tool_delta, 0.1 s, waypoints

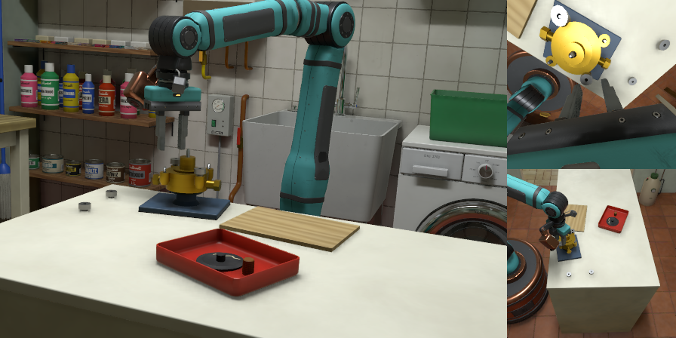R -162 223 1275, 0 100 0, -88 0 -47, 35. Camera 351, 1 21 98, 100 -6 0

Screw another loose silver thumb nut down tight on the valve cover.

R476540489500500445500
